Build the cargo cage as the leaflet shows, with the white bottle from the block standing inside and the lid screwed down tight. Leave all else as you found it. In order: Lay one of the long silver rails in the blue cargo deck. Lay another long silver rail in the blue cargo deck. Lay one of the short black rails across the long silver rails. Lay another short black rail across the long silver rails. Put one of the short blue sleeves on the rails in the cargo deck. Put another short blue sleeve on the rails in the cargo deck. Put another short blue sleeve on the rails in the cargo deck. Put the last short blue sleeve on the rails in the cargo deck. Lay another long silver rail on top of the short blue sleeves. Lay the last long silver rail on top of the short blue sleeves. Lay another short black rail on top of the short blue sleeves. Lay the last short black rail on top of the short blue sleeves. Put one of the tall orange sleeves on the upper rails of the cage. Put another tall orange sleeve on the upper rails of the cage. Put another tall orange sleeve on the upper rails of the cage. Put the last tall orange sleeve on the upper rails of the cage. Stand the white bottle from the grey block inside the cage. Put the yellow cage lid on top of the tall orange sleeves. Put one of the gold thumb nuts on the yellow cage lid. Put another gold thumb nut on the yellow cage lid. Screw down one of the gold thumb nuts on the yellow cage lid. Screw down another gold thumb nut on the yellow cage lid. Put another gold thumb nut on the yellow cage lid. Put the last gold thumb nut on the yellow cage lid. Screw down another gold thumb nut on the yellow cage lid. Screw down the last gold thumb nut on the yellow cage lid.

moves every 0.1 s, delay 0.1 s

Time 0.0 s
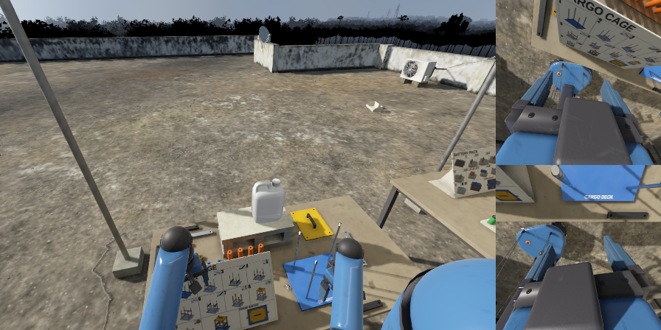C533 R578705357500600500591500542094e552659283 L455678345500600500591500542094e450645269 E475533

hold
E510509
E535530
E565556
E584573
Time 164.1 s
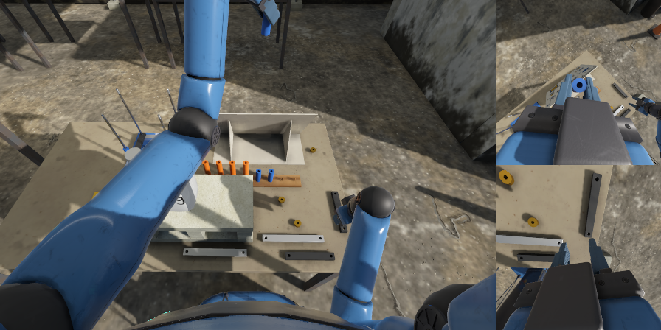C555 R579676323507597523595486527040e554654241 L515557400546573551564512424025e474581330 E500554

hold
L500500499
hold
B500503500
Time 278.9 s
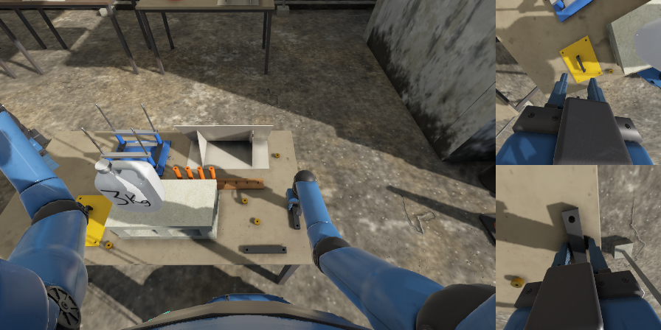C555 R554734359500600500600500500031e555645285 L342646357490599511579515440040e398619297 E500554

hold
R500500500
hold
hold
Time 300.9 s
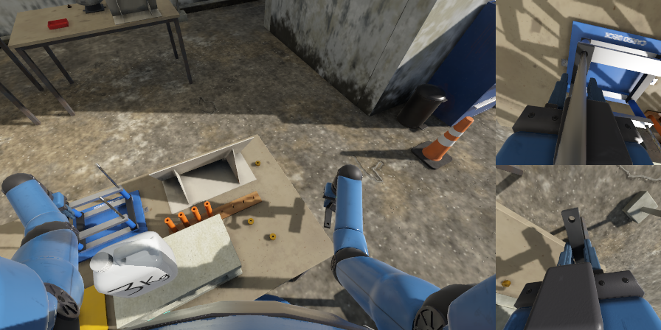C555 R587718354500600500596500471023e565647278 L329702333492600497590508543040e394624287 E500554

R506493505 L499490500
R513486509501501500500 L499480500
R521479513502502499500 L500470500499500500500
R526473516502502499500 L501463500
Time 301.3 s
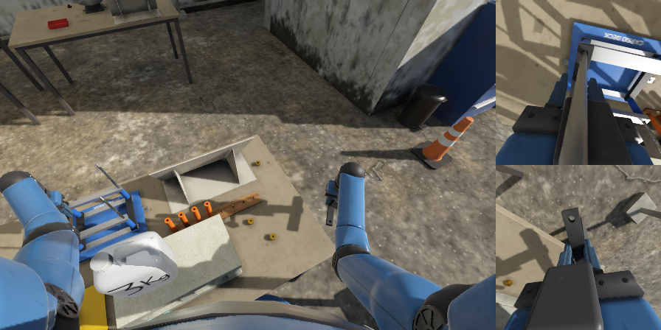C555 R590715356500600501595500470023e567646280 L329698333492600497590508543040e395625286 E500554

R531468518501502499500 L500456500
R534465518501502499500 L500452500
R535463516502502499500 L497450500499500501500
R536462514502503499500 L494451501
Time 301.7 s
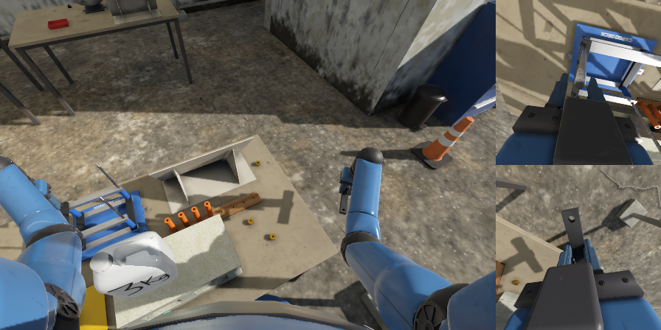C555 R603702364501600503594500467023e573641288 L329679333492600497590509543040e396626286 E500554

R536461512502503499500 L490451504501499502500
R536460510502502498500 L486453507503498503500
R536460507502502498500 L484459512504498505500
R536460505502502499500 L484466516505499505500
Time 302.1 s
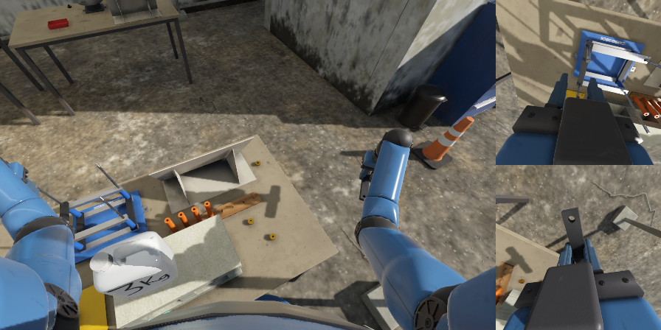C555 R619685369503600506593499464023e581635295 L324658335489599498589511545040e392621288 E500554

R536460503502502499500 L486474516505501505500
R535460501502502498500 L488481512503502504500
R534459498501503498500 L493490506
R534459497501503498500 L497496502501500501500
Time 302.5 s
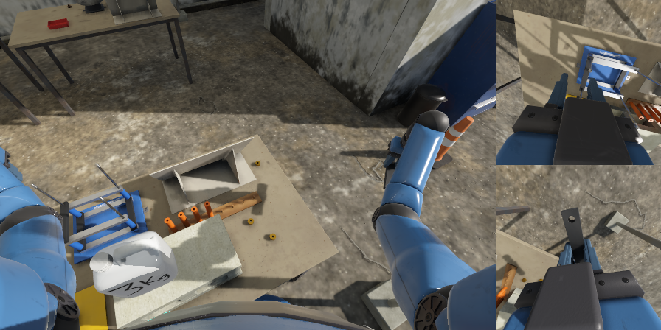C555 R635668371506599509592499461023e590627300 L318646341482598504588515545040e388614292 E500554

R531462496501502498500
R526466494501502499500
R521472494501502499500
R516479496501501499500
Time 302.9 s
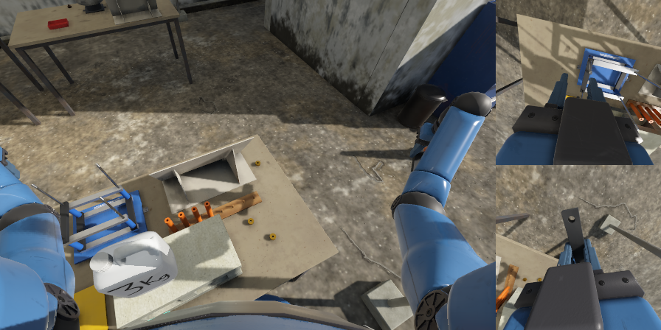C555 R648651369508599510590497457023e598619302 L318645342481598505588515545040e388614292 E500554

R509489498
hold
hold
hold
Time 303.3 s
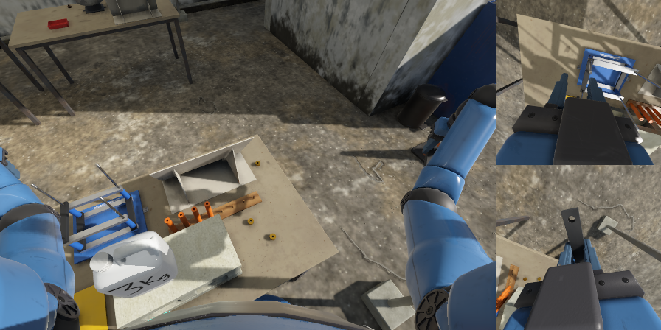C555 R653645368509599511590497456023e601616303 L318645342481598505588515545040e388614292 E500554

hold
hold
hold
R499500499
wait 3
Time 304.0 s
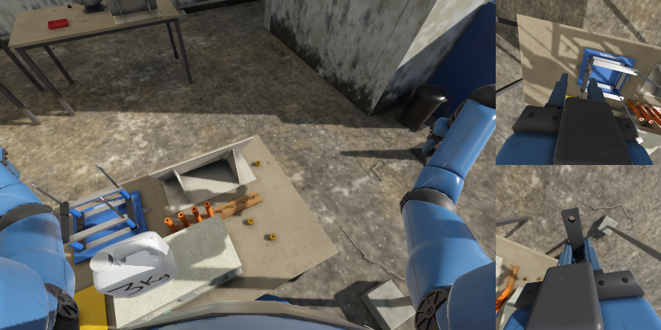C555 R653646368509599511590497456023e601616303 L318645342481598505588515545040e388614292 E500554

R500497500 L500498499
R500490500e500491500 L500491499e500491500
R500482500e500482500 L500482500e500482500
R500478500e500478500 L500478500e500478500
R500479499e500480500 L501480499e500480500
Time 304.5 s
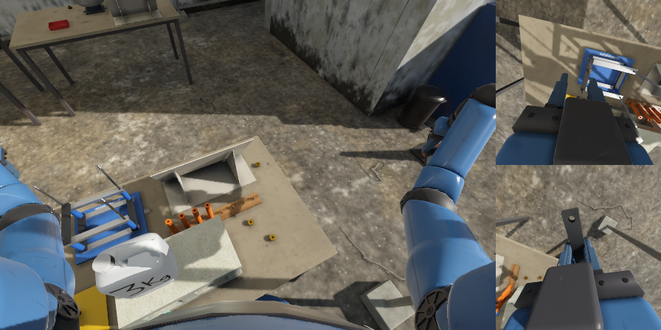C555 R653645368509599511590497456023e601616303 L318644342481598505588515545040e388613292 E500554

R500482499e500482499 L500483499e501482500
R500490500e500490499 L500490500e500489500
R500498500 L500498500
hold
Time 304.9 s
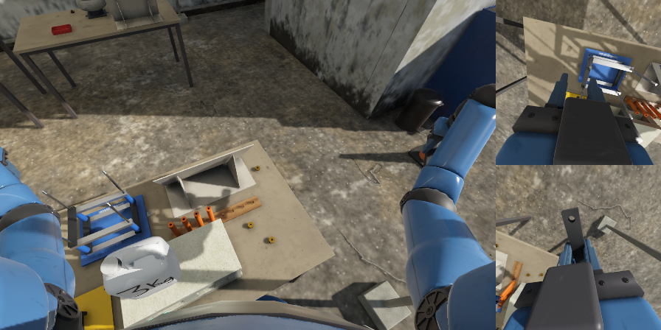C555 R653645368509599511590497456023e601616303 L318645342481598505588515545040e388614292 E500554

hold
hold
hold
B498503502
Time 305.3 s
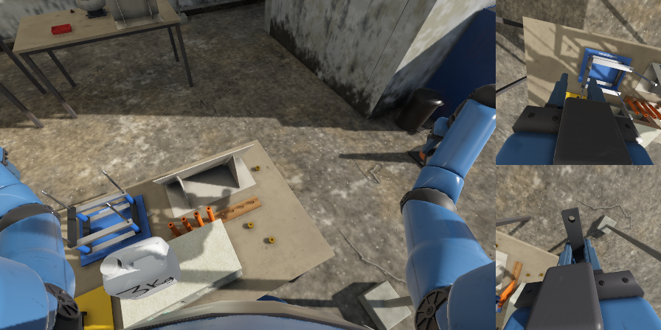C555 R653646368509599511590497456023e601616303 L318645342481598505588515545040e388614292 E500554

B495508507
B490516513
B484523518
B479529523
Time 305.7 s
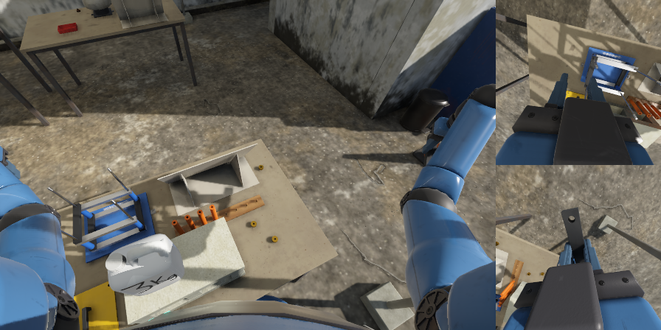C555 R652646368508599511590497456023e599616302 L317644342480598505588516545040e386614291 E500554

B476533527
B474537530
B472539532
B472540533
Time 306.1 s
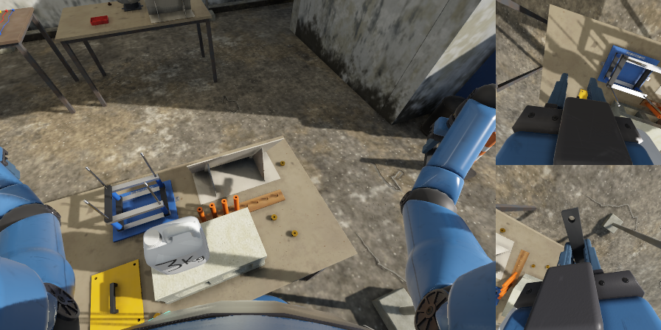C555 R653645368509599511590497456023e602616303 L318645342481598505588515545040e388614292 E500554

B473539532
B474537530
B476534528
B479530524
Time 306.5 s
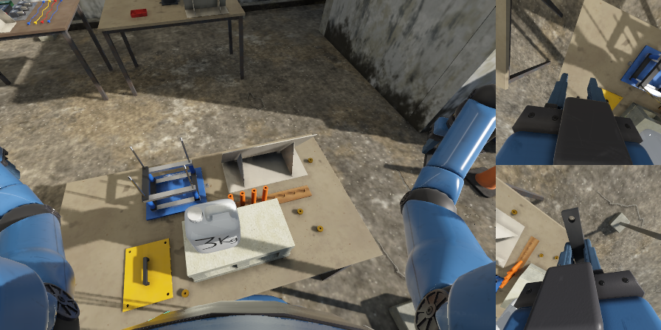C555 R653645368509599511590497456023e602616303 L318645342481598505588515545040e388614292 E500554

B483524519
B488517514
B494509509
B498504505
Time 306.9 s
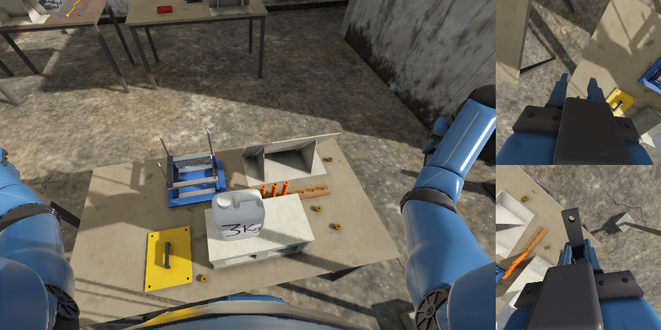C555 R653645368510599511590496456023e603616304 L318645342481598505588514545040e390614293 E500554

B502507510
B504515521
B506524534
B507533546
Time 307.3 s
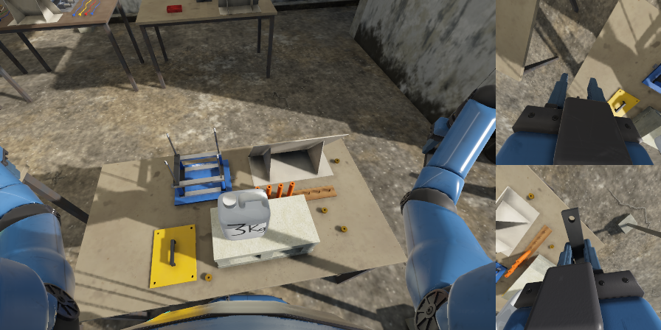C555 R652647368508599511590498456023e598616303 L317643342480598505588516545040e385614292 E500554

B509540557
B510545564
B510549570
B510551573
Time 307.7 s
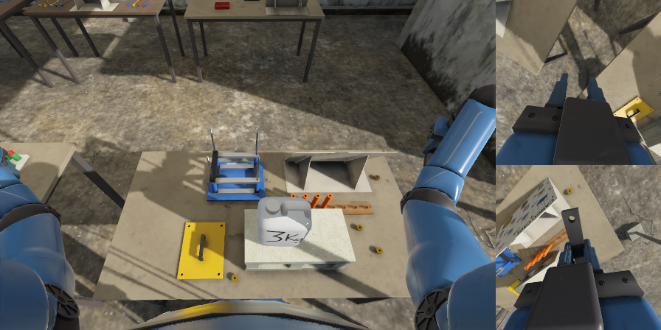C555 R653645368509599511590497456023e602616303 L318645342481598505588515545040e389614292 E500554

B510551574
B510550573
B509548570
B509544564
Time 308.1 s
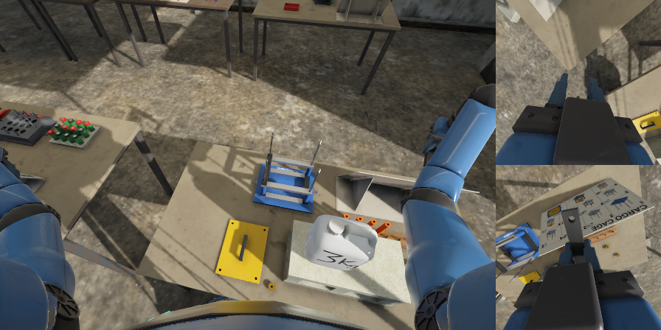C555 R653646368509599511590497456023e601616302 L318645342481598505588515545040e388614292 E500554

B509539555
B508531545
B505523534
B503514522
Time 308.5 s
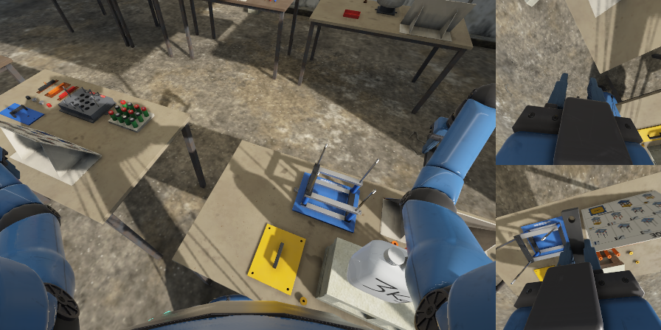C555 R653645368510599511590496456023e603616302 L318646342481598505588514545040e390614291 E500554

L505495498 B502506509
hold
hold
hold
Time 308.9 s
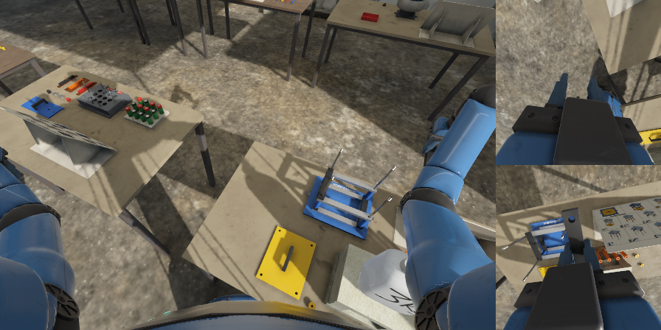C555 R653645368509599511590496456023e602616303 L318645342481598505588515545040e389614292 E500554

hold
hold
hold
hold
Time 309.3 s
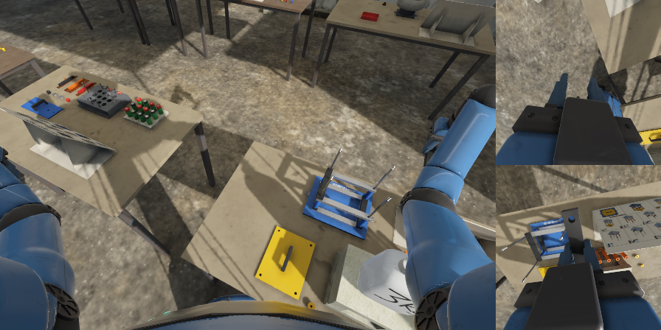C555 R653646368509599511590497456023e601616303 L318645342481598505588515545040e388614292 E500554

hold
hold
R498508496499500501500
R495515492498500502500
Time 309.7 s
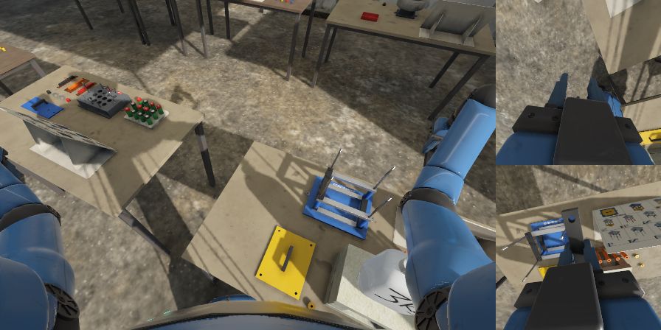C555 R653645368509599511590497456023e601616303 L318645342481598505588515545040e388614292 E500554

R493520489497500502500
R492522487496500502500
R491525486496500503500
R492525486496500504500
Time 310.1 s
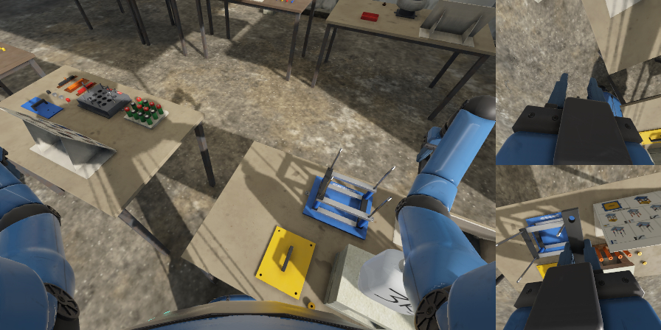C555 R650654364506600507590497456023e599620300 L318645342481598505588515545040e388614292 E500554

R493523487497500503500
R493519488497500502500
R494514490497501502500
R495510493
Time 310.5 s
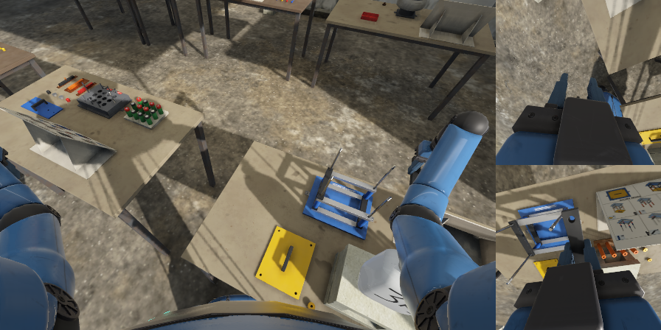C555 R646664358502600502590499457023e597625297 L318645342481598505588515545040e388614292 E500554

R497506495499500501500
R498503497
hold
hold
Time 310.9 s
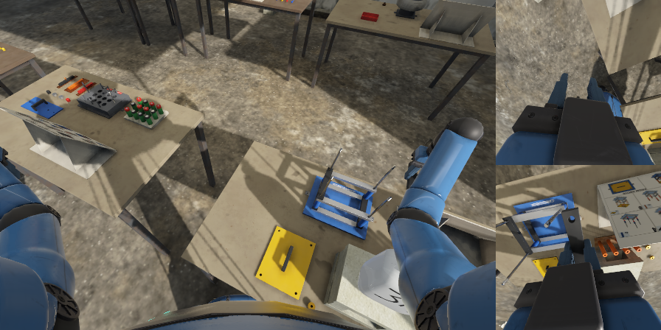C555 R645667356500600500590500456023e596627295 L318645342481598505588515545040e388614292 E500554

hold
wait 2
R496500501
R491500502
R486501504
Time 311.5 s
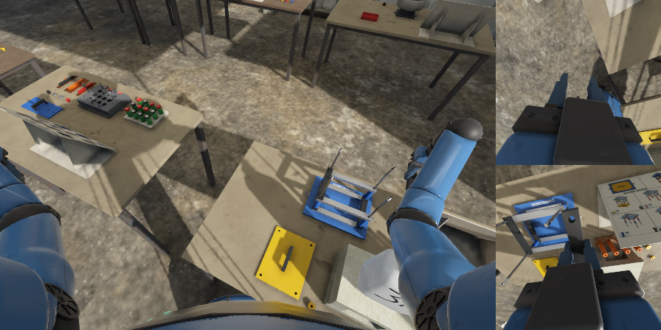C555 R644668356500600500590500456023e596627295 L318645342481598505588515545040e388614292 E500554

R484501505
R483500505
R484500504
R486501503
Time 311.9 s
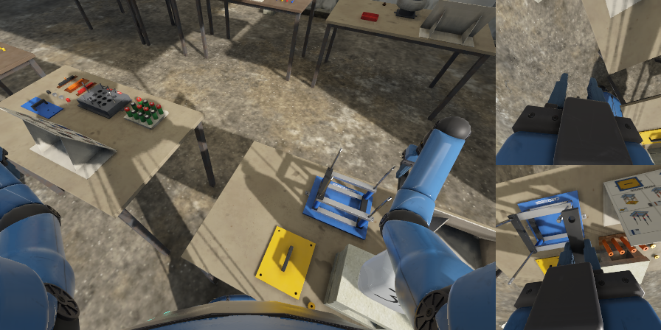C555 R638668358500600500590500456023e592629295 L318645342481598505588515545040e388614292 E500554

R490500502
R494500502
R496500501
R498500500
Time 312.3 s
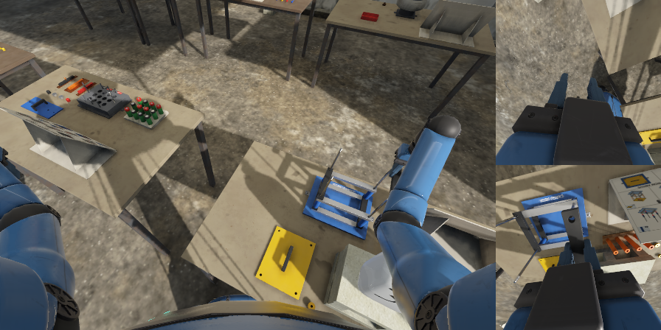C555 R633669359500600500590500456023e590630295 L318645342481598505588515545040e388614292 E500554

R500501500
R500502500
R500503500
R500504499
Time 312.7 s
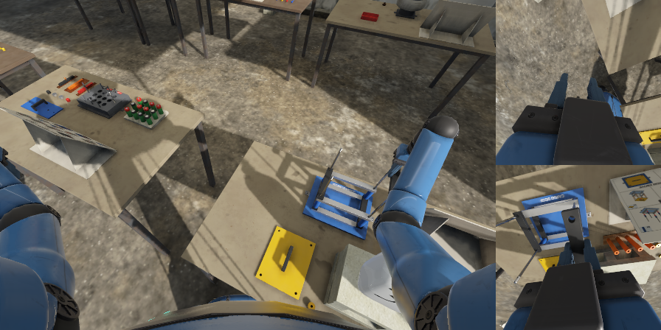C555 R633669359500600500590500456023e589631295 L318645342481598505588515545040e388614292 E500554

R500504499
R500504500
R500504500
hold
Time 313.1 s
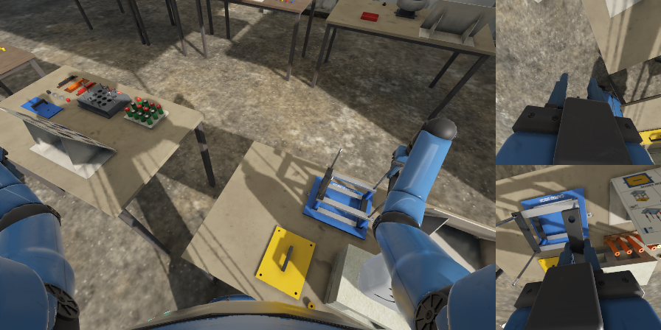C555 R633671359500600500590500456023e589631295 L318645342481598505588515545040e388614292 E500554

hold
hold
R500505499500500499500
R500512499
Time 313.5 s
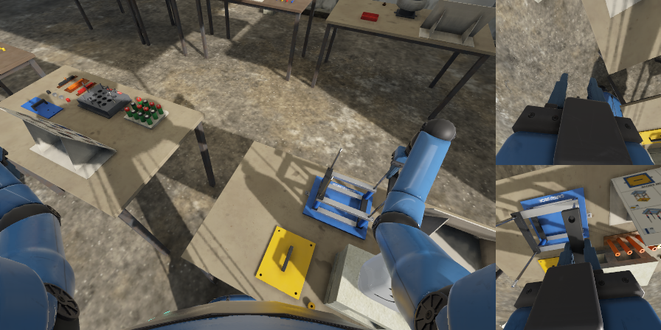C555 R633672359500600500590500456023e589631295 L318645342481598505588515545040e388614292 E500554

R500520500499500498500
R501526500498500496500
R500533500498500495500
R500538500499500496500
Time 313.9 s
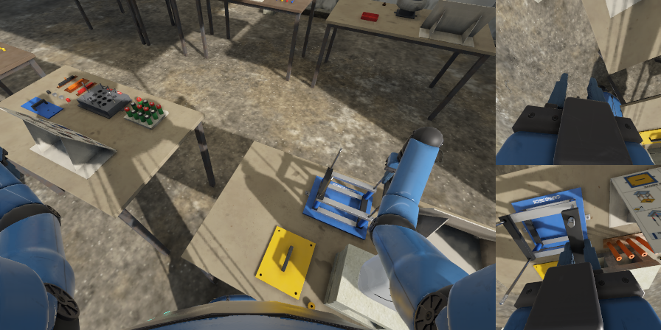C555 R633680359503600498590496456023e587633294 L318645342481598505588515545040e388614292 E500554

R500541499499500497500
R500540499
R500537500
R500533500
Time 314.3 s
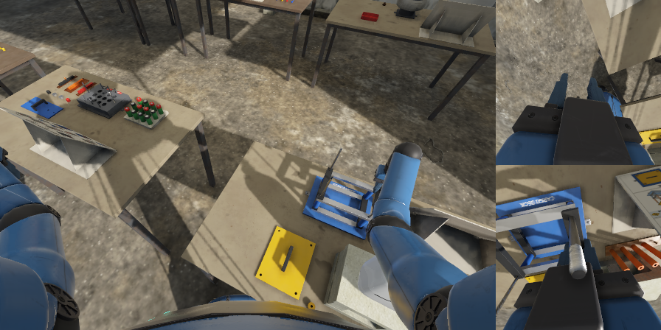C555 R633700359508600496589491456023e586633294 L318645342481598505588515545040e388614292 E500554

R500527500
R500520500
R500512500
R500507500
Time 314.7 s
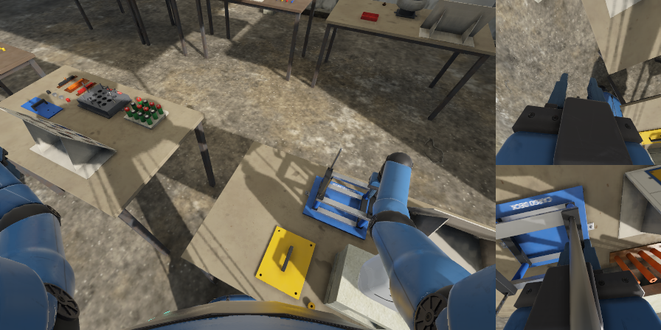C555 R633712359508600496589491456023e587631296 L318645342481598505588515545040e388614292 E500554

hold
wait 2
R500501500500500500517
hold
hold
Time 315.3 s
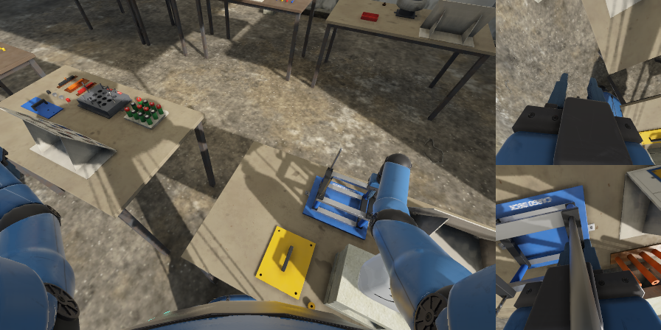C555 R633713359508600496589491456023e588630297 L318645342481598505588515545040e388614292 E500554

hold
hold
hold
R500493499
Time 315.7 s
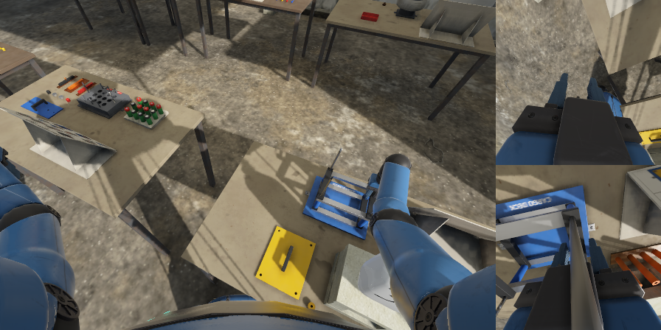C555 R633713359508600496589491456040e588630297 L318645342481598505588515545040e388614292 E500554

R500484499
R501474500
R500465500
R500457500
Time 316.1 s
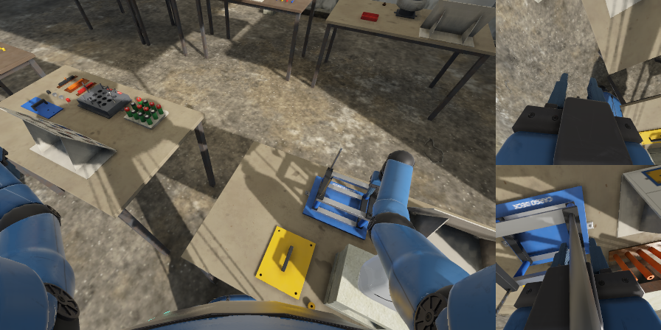C555 R633708359508600496589491456040e587632295 L318645342481598505588515545040e388614292 E500554

R500452500
R499449501499497501500
R496449502498494502500
R492454504497490503500
